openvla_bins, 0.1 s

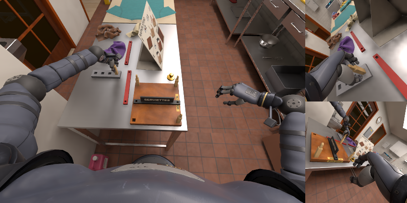R 331 -13 587, -31 21 93, -68 -73 -6, 34, tips 15 22 125, 24 71 126, 6 72 125, -10 40 66, -21 39 60. L -249 -223 816, 0 50 87, -7 87 -50, 35, tips 15 -22 124, 24 -72 125, 6 -72 125, -10 -40 67, -21 -39 60. Base. Head 5 60. Camera 674, 0 -50 -87

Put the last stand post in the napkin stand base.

128 128 128 128 128 128 91 128 128 128 128 128 128 128 128 128 128 128 128 128 128 128 128 128 128 128 128 128 69 128 127 128 128 129 128 128 128 128 128 128 128 128 128 128 128 128 128 128 128
